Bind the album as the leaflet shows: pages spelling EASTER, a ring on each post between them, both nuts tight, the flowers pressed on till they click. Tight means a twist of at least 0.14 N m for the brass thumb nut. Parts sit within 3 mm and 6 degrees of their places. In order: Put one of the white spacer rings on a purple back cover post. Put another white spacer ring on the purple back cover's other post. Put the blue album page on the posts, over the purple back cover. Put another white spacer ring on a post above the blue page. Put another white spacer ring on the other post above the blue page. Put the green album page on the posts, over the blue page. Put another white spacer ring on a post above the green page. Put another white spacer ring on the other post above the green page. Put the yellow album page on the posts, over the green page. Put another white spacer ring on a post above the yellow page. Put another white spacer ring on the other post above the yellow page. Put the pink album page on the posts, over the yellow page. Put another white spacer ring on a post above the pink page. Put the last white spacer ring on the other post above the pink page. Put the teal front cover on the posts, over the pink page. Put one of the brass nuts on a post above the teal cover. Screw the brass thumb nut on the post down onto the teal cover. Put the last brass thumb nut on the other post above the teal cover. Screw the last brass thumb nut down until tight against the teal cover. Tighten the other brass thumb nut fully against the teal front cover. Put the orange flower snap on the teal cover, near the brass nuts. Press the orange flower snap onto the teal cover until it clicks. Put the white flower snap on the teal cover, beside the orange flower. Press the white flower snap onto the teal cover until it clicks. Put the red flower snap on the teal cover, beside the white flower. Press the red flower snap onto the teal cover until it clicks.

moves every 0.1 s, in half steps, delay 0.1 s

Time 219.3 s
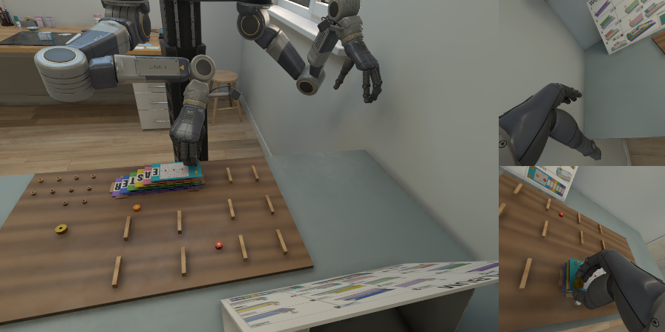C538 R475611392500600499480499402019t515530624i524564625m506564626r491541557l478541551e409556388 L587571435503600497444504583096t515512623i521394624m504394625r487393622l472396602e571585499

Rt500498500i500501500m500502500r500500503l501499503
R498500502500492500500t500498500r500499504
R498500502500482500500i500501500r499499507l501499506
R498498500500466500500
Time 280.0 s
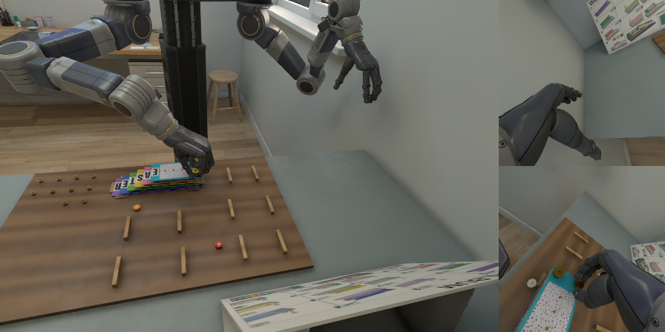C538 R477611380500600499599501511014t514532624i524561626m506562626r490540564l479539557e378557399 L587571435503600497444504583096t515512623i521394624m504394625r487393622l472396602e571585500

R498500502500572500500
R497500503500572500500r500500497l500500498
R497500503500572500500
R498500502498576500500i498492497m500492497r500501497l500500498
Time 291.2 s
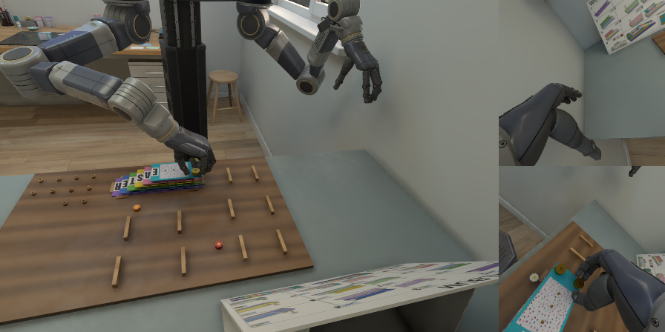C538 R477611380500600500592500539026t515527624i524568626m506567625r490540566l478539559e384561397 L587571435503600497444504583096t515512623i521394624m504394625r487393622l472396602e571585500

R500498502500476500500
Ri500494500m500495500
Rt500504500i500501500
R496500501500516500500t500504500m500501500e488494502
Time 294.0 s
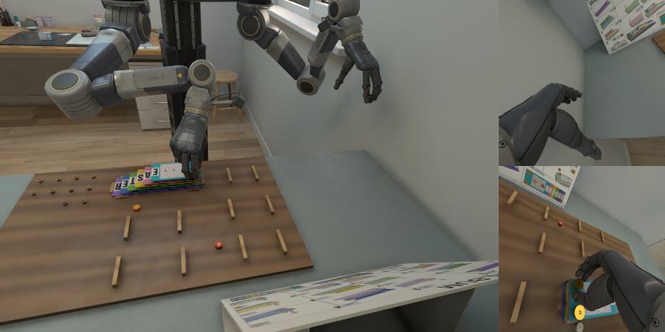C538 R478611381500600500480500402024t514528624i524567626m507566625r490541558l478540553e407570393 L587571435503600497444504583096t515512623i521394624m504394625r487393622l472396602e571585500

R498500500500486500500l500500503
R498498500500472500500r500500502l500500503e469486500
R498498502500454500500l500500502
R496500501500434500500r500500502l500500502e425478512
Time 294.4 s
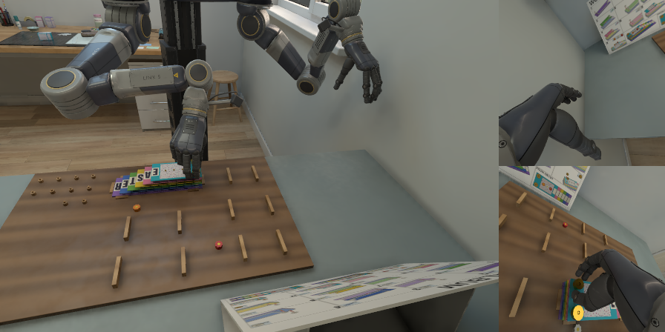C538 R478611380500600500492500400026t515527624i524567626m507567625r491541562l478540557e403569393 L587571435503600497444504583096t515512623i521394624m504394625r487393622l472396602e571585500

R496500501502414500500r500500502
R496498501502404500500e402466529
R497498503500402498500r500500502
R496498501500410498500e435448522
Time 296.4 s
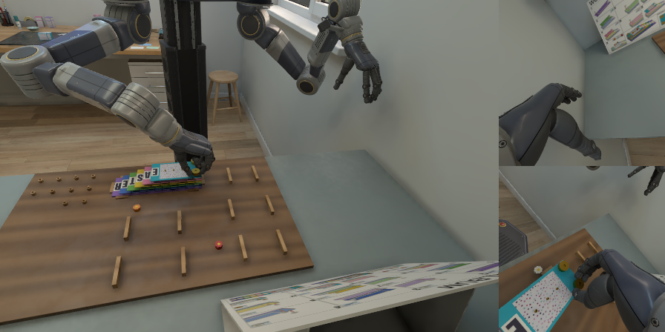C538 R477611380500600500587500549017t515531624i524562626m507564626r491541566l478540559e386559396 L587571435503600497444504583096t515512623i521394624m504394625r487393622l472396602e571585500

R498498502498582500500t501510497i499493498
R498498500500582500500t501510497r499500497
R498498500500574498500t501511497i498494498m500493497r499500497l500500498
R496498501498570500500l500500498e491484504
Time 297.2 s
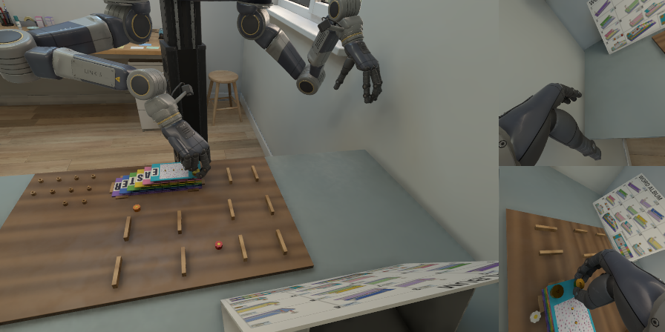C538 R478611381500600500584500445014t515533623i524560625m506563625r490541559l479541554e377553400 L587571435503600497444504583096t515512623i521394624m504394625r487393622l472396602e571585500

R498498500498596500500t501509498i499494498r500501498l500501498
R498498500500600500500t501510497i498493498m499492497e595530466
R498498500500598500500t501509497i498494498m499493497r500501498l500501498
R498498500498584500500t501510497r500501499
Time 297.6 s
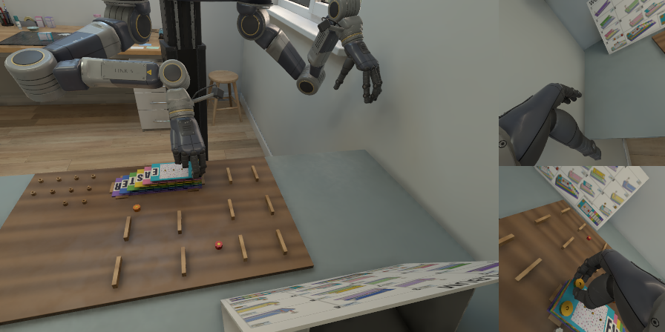C538 R478611381500600500529500404014t515532624i524560625m506562625r490542557l478542552e391561394 L587571435503600497444504583096t515512623i521394624m504394625r487393622l472396602e571585500

R497500503498564502500t501509498i499495499m500495498e573518489
R497500503500538502500t500503499i500499499m500498499l500500501
R496498501500510502500t500499500i500501500m500501500r500499501
R496498501500478500500t500498500i500502500m500502500
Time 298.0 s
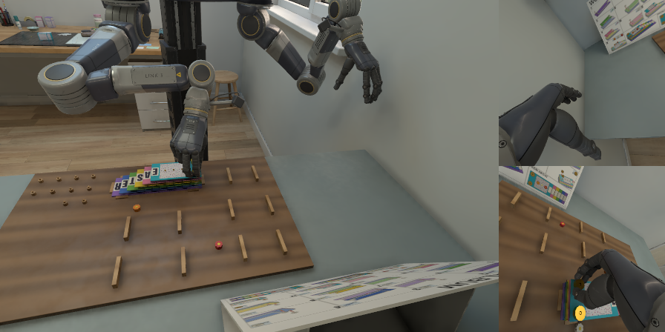C538 R478611380500600500481500402014t515532624i524560626m506562625r490542556l478542551e406565391 L587571435503600497444504583096t515512623i521394624m504394625r487393622l472396602e571585500

R496498501500450500500t500497500i500503500m500503500
R496500501500424500500t500496500i500504500m500504500e419472513
R496500501500406500500
R497498503500398500500t500499500i500504500r500500502l500500501e398464532
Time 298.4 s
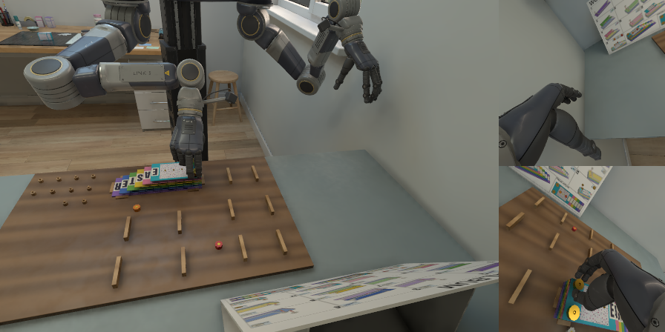C538 R478611380500600500515500401021t515528624i524563625m506565625r490541557l478542552e396562392 L587571435503600497444504583096t515512623i521394624m504394625r487393622l472396602e571585500

R497498503502400500500r500498503l501497503
R497498503502410498500r500499506l501498503e438442523
R498498500502420498500t500499500l501498505
R498498498500426498500r500499503
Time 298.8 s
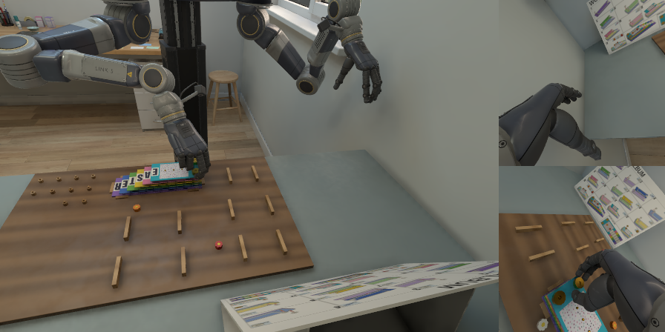C538 R477611381499600500577501436025t515527624i524567625m506567625r490540560l478540554e379552398 L587571435503600497444504583096t515512623i521394624m504394625r487393622l472396602e571585500

R500496498499430496500r500500502l500499504
R500496498502432498500r500500502l500500502
R500498500502430498500e514544497
R502498500500420498500r500500502e528580496
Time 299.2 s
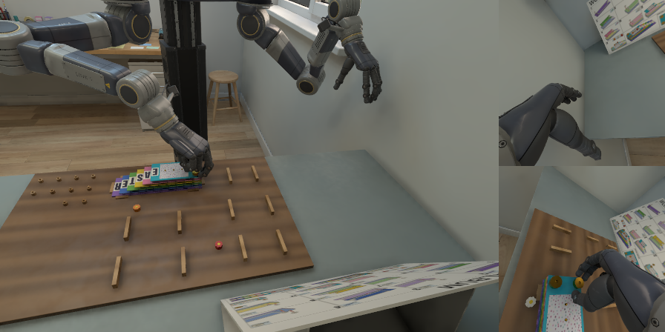C538 R477611380499600500599501484026t515526624i524567625m506567625r490540564l478539559e376548399 L587571435503600497444504583096t515512623i521394624m504394625r487393622l472396602e571585500

R500498500500414498500
R498500502500422500500
R500500502500438500500t500503500i500496500m500496500
R500498502500464500500t500504501i500495500m500495500
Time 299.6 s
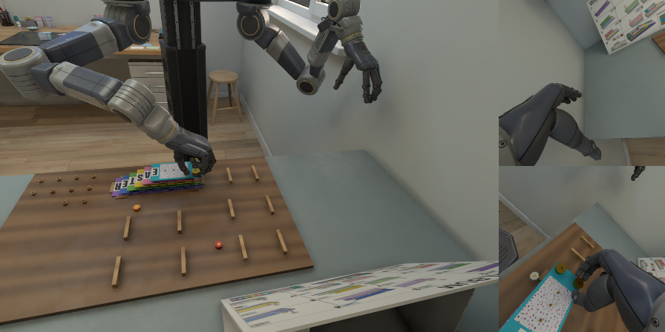C538 R477611380500600500591500542026t515526624i524567625m506567625r490540566l478539559e384560397 L587571435503600497444504583096t515512623i521394624m504394625r487393622l472396602e571585500

R498498500498486500500i500495500m500495500
Rt500504500i500495500m500495500
R498500500500506500500t500506500m501500500
R498500500500528500500i500499500e479496508
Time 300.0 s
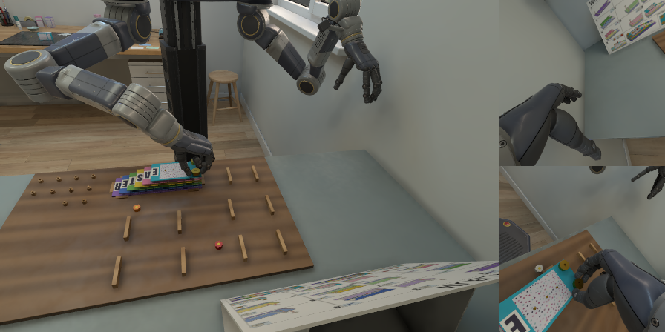C538 R477611380500600500582500557018t515530625i524563626m506563626r490540566l478539559e388561395 L587571435503600497444504583096t515512623i521394624m504394625r487393622l472396602e571585500

R496500501500550500500t500503499i499497499m500497499
R497500503500570500500t501507497i499495498m499493498r500501498l501500499e452488523
R498500502500584500500t502510497i499493498m499491497r500500497l501500497
R498498500498584500500t502511497i499493498
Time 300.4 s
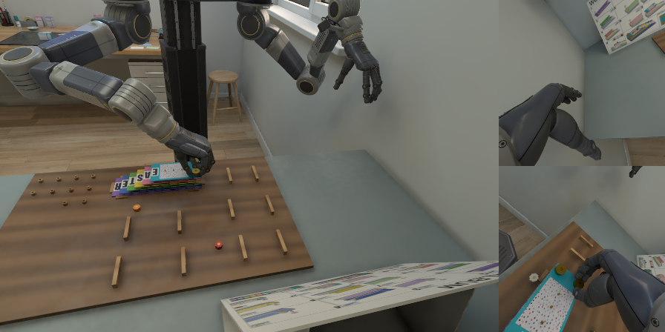C538 R477611380500600500597500525015t515532624i524561626m506563626r490540566l479539559e381559399 L587571435503600497444504583096t515512623i521394624m504394625r487393622l472396602e571585500

R498498502498578500500t502512497i498493498m500492497r500500497
R498500502500574500500t502512496i498492498r500500497l500500498e491494504
R498500502500574500500r500500497l500500498
R498500502500574500500r500500497l500501498
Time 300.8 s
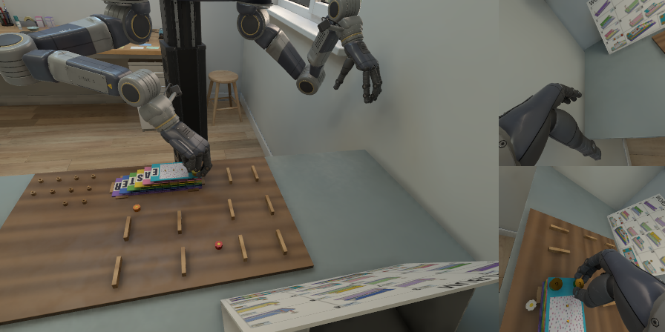C538 R477611380499600500594501466013t515533624i524561626m506562626r490540562l479539556e375555401 L587571435503600497444504583096t515512623i521394624m504394625r487393622l472396602e571585500

R498500502498578500500m500492496r500500497l501501498
R498498502498590500500
R500498502500598500500t501512496i498492497r500501498l500501498e583536468
R500498500500602500500
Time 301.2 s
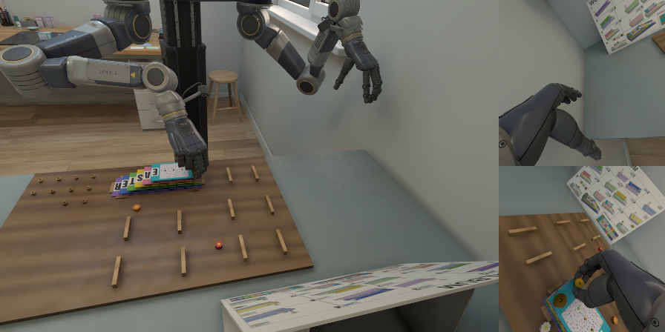C538 R477611381500600500558500419013t516533624i524561626m506561625r491540559l479540553e383561398 L587571435503600497444504583096t515512623i521394624m504394625r487393622l472396602e571585500

R500498500498596500500e604526472
R500498502498578500500m500493498r499501499l500501499
R498498502500556502500t501508498i499496499m500496499r500501499
R498498502500528502500t501501500i500499500m500499500r500499500l500499500
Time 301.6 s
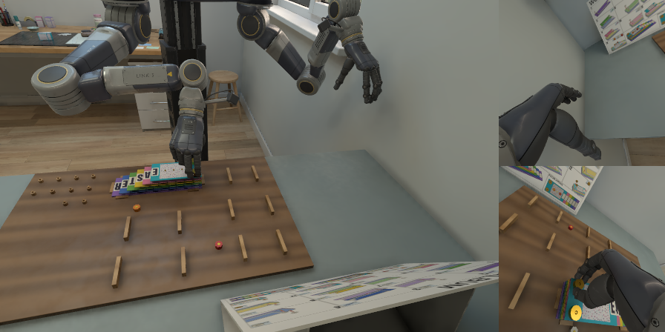C538 R478611380501600500493500400013t515533624i524560625m506561625r490541557l479541552e403568393 L587571435503600497444504583096t515512623i521394624m504394625r487393622l472396602e571585500

R498500502500508500500t501499500i500501500m500501499r500499501l500499501
R498500500500502500500t501498500i500503500m500502499
Rt501497500i500504500m500503500
R498498502t500495500i500506500m500505500r500500501l501500501
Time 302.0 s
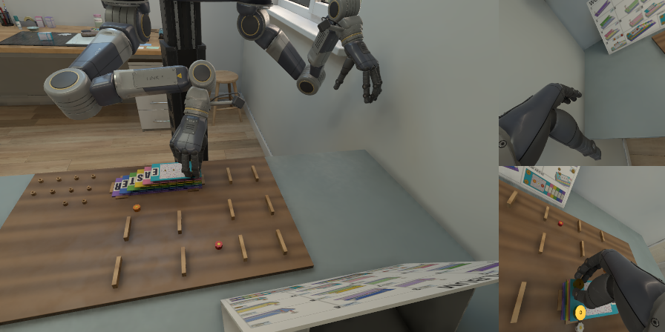C538 R478611380500600500480500402017t515531624i524562626m506563625r490540558l478541552e407569392 L587571435503600497444504583096t515512623i521394624m504394625r487393622l472396602e571585500

Rt500496500m500504500r500500503l500500502
Rr500499504l501498503
R498500500500496500500l501497503
R496500501500490500500r500501504l501498503
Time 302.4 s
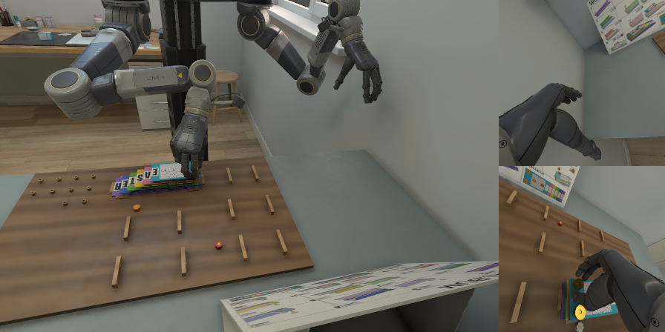C538 R478611381500600500480500402026t515526624i524568626m506567625r490540560l478540554e407569392 L587571435503600497444504583096t515512623i521394624m504394625r487393622l472396602e571585500

R497498503500478500500r500501504l500500502e475486499
R497498503500460500500l500500502
R496500501500440500500
R498500500500420500500l500500502e410474517
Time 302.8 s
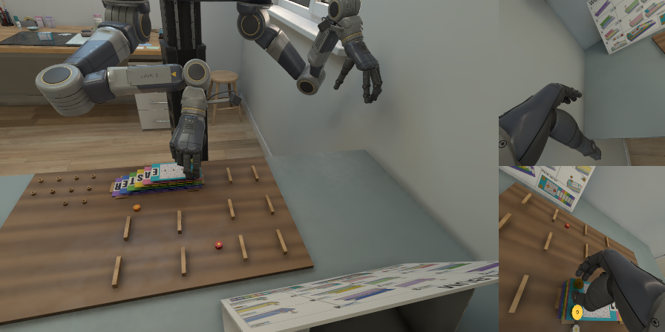C538 R478611381499600500497500400027t515526624i524568626m506567625r490540565l479539558e402567393 L587571435503600497444504583096t515512623i521394624m504394625r487393622l472396602e571585500

R496498501500406500500
R496498501502400500500e405464533
R497498503502402498500e424444526
R498498500502414498500
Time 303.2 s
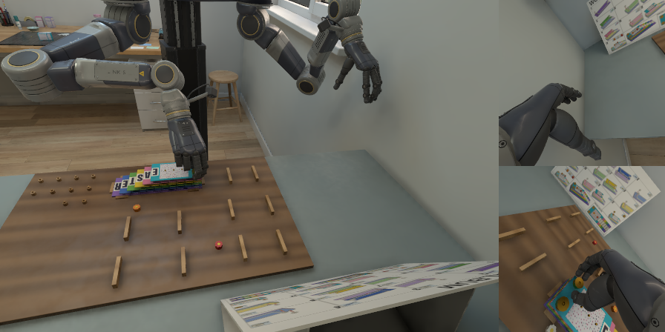C538 R477611381498600500560501420027t515526624i524568626m506567625r490540566l479539559e383560398 L587571435503600497444504583096t515512623i521394624m504394625r487393622l472396602e571585500

R498498498502426498500
R500498498500430498500
R500496498500428498500
R500496498502428498500
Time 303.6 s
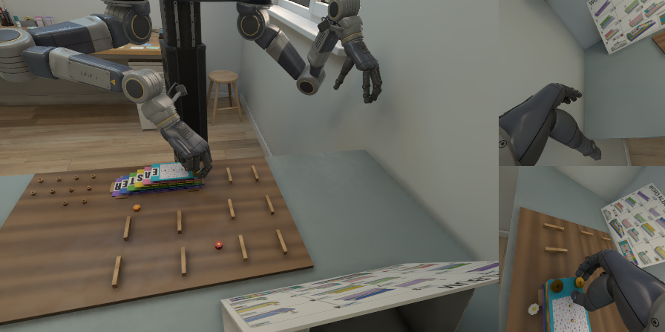C538 R477611381499600500595501468027t515526624i524568626m506567625r490540566l479539559e376552400 L587571435503600497444504583096t515512623i521394624m504394625r487393622l472396602e571585500

R500498500502420498500
R500500500500408500500
R500500502500412500500
R500498502500428498500t500502500i500497500m500499500
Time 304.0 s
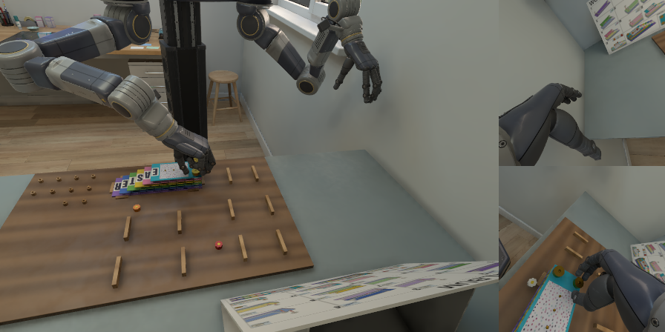C538 R477611380499600500596501528027t515526624i524568626m506567625r490540566l479539559e381558398 L587571435503600497444504583096t515512623i521394624m504394625r487393622l472396602e571585500

R498498502500456498500t500505500i500494500m500495500
R498500502500482500500i500494500
Rt500505500i500494500m500495500
R498498500498502502500t500504500i500493500m501500500
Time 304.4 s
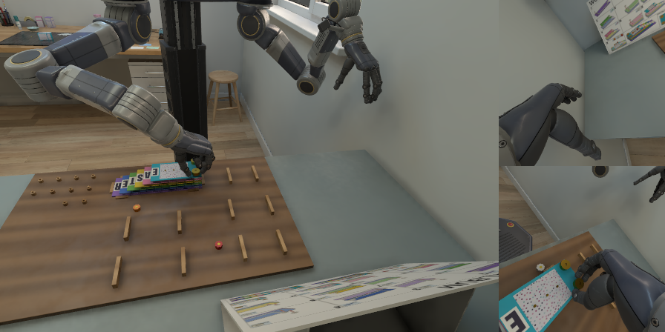C538 R477611380501600500580499560019t515530624i524563626m506564625r490540566l479539559e389560395 L587571435503600497444504583096t515512623i521394624m504394625r487393622l472396602e571585500

R498498500498520502500t500504500i500499499m500501500e485494505
R498500500500544500500t500501499i499496498m500498499
R496500501500568498500t501507498i498495498m500495499r500500499l500501499e450492523
R497500503500584500500t501510497i498492498m500494498r500500497l501500497
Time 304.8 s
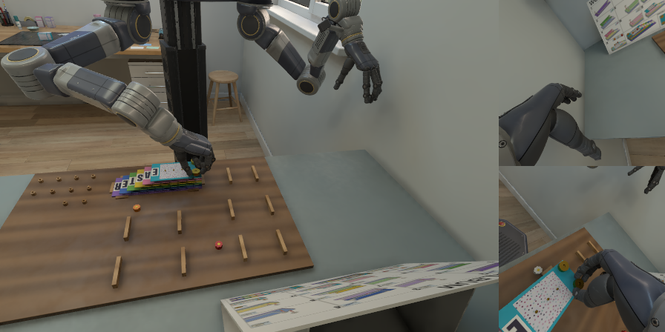C538 R477611380499600500588501547016t515532625i525561626m506564625r490540566l479539559e386560396 L587571435503600497444504583096t515512623i521394624m504394625r487393622l472396602e571585500

R498498502500586500500
R498498502498578498500t502510497i499491498m500493498r500500497l501501497
R498500500498574498500t503512496i498491497m500493497r500500497l501500497e481480508
R498500500500572500500t503513496l500500498
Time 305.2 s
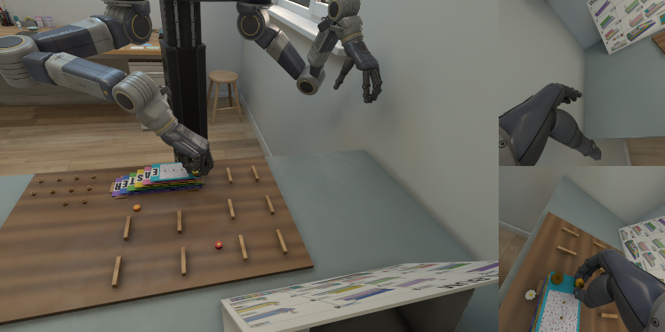C538 R477611380500600500599500488013t514533624i524560626m506563625r490540563l479539556e376554400 L587571435503600497444504583096t515512623i521394624m504394625r487393622l472396602e571585500

R497500503500572500500r500500497l500500498
R498500502500574500500l500500498
R498498502500584500500t502512496r499501497l500501498
R498498500500594500500
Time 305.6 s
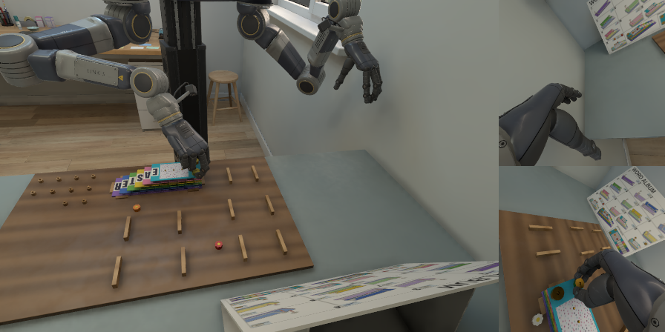C538 R477611381500600500578500438013t515534624i524560626m507562625r491540559l479539554e377555400 L587571435503600497444504583096t515512623i521394624m504394625r487393622l472396602e571585500

R500498500498598500500e591532464
R500498500498602500500r500501499l500501499
R498498500500590500500e601524476
R498498502500572502500t501511496i498492497m499494498r500501499
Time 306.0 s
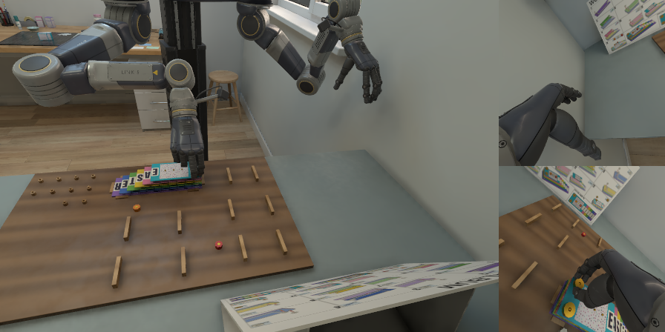C538 R478611381501600500508500400013t516533624i524560626m507562625r490541557l478541552e400565392 L587571435503600497444504583096t515512623i521394624m504394625r487393622l472396602e571585500

R497498503500546502500t501505499i499496499m500498499
R497500503t501500500i500501500m500501500r500499501l500499501
R496500501500486500500t500499500i500502500m501502500r500499501
R496498501500458500500t500498500i500503500m500503500e458482503
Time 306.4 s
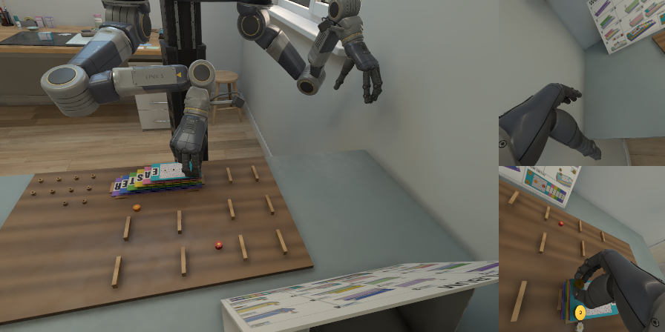C538 R478611381500600500481500402015t515532624i524561626m506563625r490542557l478541552e406567392 L587571435503600497444504583096t515512623i521394624m504394625r487393622l472396602e571585500

R496498501500430500500t500496500i500504500m500504500
R496500501500410500500t500495500i500506500m500504500r500500502l501500502e402468521
R496500501500400500500t500497500i500504500m500502500l501498503
R497498503500396500500r500501504l501499505e407460534
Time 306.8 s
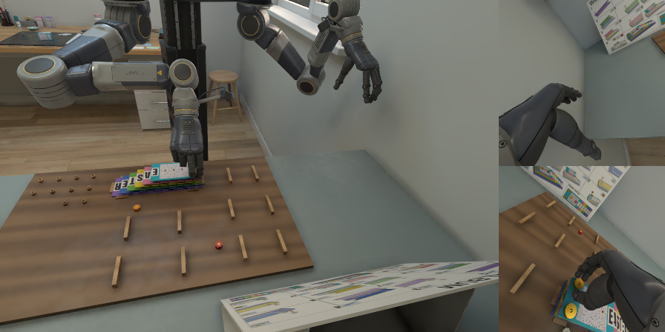C538 R477611380500600500528500404023t516528624i524565626m506567625r490541558l478540553e392562394 L587571435503600497444504583096t515512623i521394624m504394625r487393622l472396602e571585500

R498498502502404498500r500500504e432442525
R498498500502418498500r500500504
R498498498500428498500l500500502
R500498498500430498500r500500502
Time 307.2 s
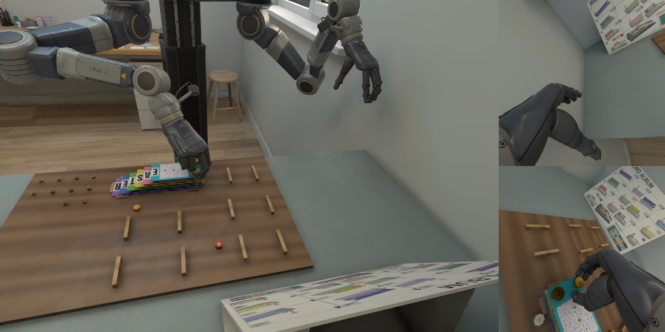C538 R477611381499600500584501446026t515527624i524568626m506568625r490541563l479539558e377551399 L587571435503600497444504583096t515512623i521394624m504394625r487393622l472396602e571585500

R500496498502430498500r500500502
R500496498502430498500l500500501
R500498500500422498500r500499501e527564494
R500500502500412500500e548568486
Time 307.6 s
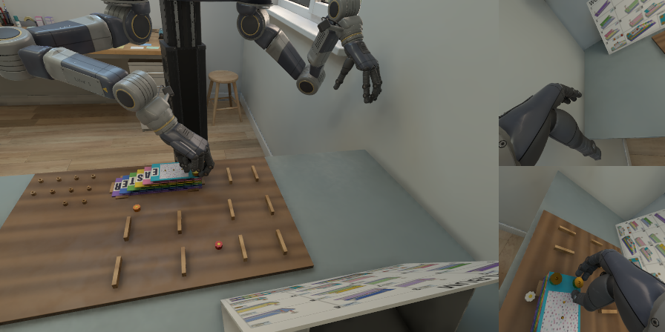C538 R477611380499600500600501495026t515527624i524568626m506568625r490541565l479539559e377552400 L587571435503600497444504583096t515512623i521394624m504394625r487393622l472396602e571585500

R498500502500416500500
R500498502500428500500i500498499
R500498502500452500500t500504500i500493499m500495500
R498500502500478500500i500494500
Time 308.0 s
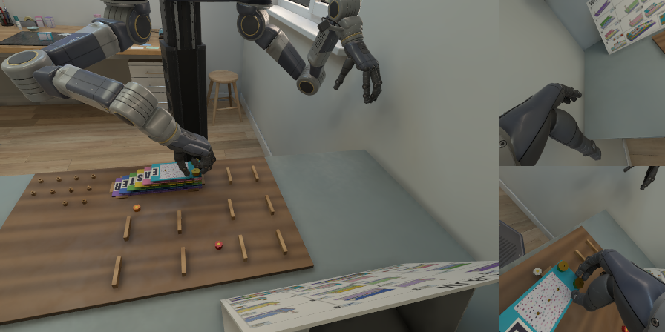C538 R477611380500600500585500553026t515527624i524567626m506568625r490540566l479539560e387561396 L587571435503600497444504583096t515512623i521394624m504394625r487393622l472396602e571585500

Rt499504500m500495500
R498498500500502500500t499504500i499501500m499500500
R498498500500518500500m500501500e487494505
R498500500498542500500t500504500
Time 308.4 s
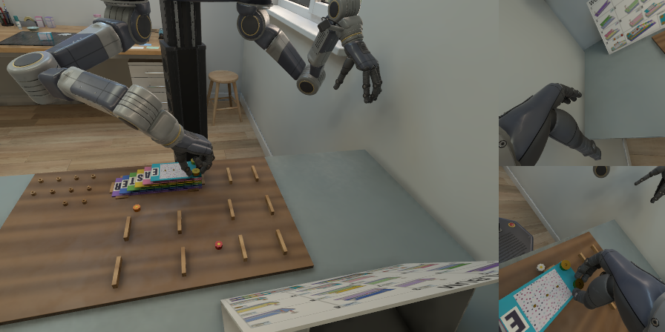C538 R477611380500600500581500559017t515532624i524563626m506564625r490540566l479539560e388561395 L587571435503600497444504583096t515512623i521394624m504394625r487393622l472396602e571585500

R498500502498566500500t500502499i500497499m500498499
R498500502500582500500t501505499i500493499m500495499r500501498l500501498e446490526
R499498504500586498500r500500497l501500497
R499498504500582498500t502507498i499494499m500496499r500500497l501501497
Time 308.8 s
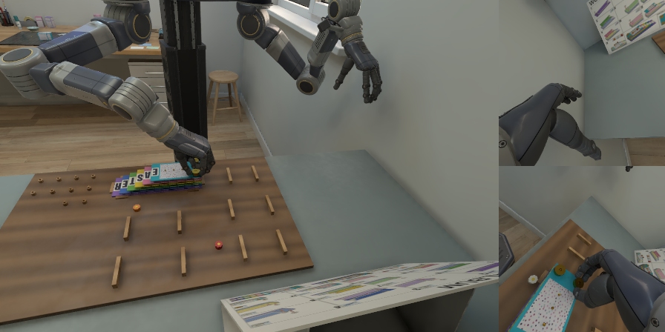C538 R477611380499600500598501519016t514533624i524563625m506564625r490540566l478539559e380560399 L587571435503600497444504583096t515512623i521394624m504394625r487393622l472396602e571585500

R498500502500576500500t503509497m500496498r500500497l501501497e483488508
R498500502500574500500t503511497i498494498m500495498r500500497
R498500502500574500500t503512497m500494498r500500497l500500498
R498500502500578500500t503513496i499493498r500500497l500500498
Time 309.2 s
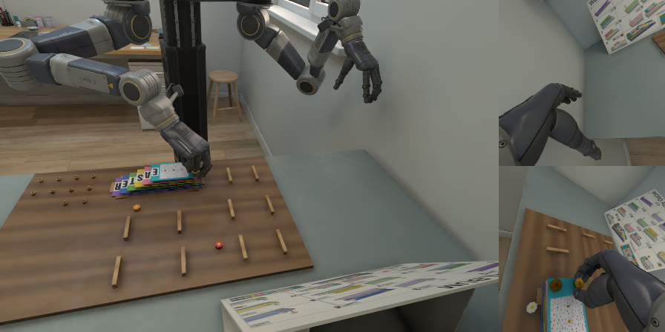C538 R477611380500600500592500461015t514533624i524562626m506563625r490540561l479540555e375557401 L587571435503600497444504583096t515512623i521394624m504394625r487393622l472396602e571585500

R500498502498588500500l500500498
R500498502498598500500i499492497m499494497r500501497l500501498
R502498502500602500500l500501498e597534465
R502498502500602500500
